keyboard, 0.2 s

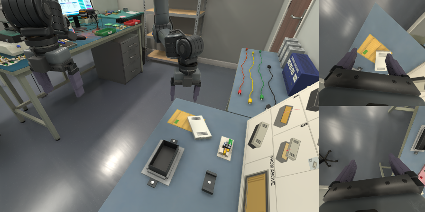R -285 263 405, 0 100 0, 98 0 -18, 94. L 104 389 547, -1 100 0, 100 1 -3, 84. Base. Camera 493, 0 62 78, 100 -1 0

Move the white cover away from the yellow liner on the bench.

L> d30 f17 s34 q4
